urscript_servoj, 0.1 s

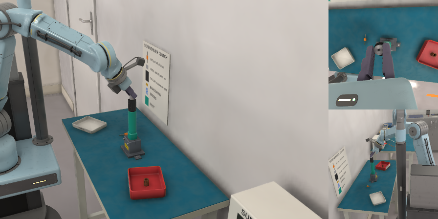R joints -46 14 7 99 22 56 95, 309 465 235, -14 60 -79, 98 21 -1, 16. Torso joints 321. Base. Camera 1323 72 669, -81 42 -41, 44 90 3
servoj([-0.8043, 0.2421, 0.1228, 1.7310, 0.3915, 0.9710, 1.6545])
rq_move(197)
set_torso([0.321])
set_base([0.000, 0.000, 0.0000])

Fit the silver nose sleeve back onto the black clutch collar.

servoj([-0.8164, 0.2599, 0.1222, 1.7442, 0.3859, 0.9439, 1.6673])
rq_move(255)
set_torso([0.319])
